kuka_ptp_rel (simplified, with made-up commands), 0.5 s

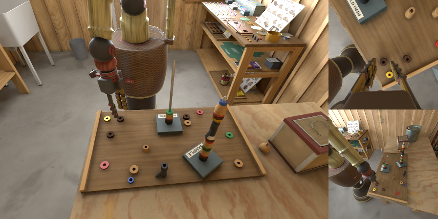R joints -4 21 27 110 12 22 -87, 502 58 79, 1 8 -100, 99 -17 -1, 46. Torso joints 266. Camera 1019 332 622, -72 -10 -69, -18 98 4

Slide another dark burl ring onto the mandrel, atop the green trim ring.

PTP_REL {A1 0.48, A2 0.87, A3 0.63, A4 -0.50, A5 0.55, A6 -0.92, A7 -1.07}
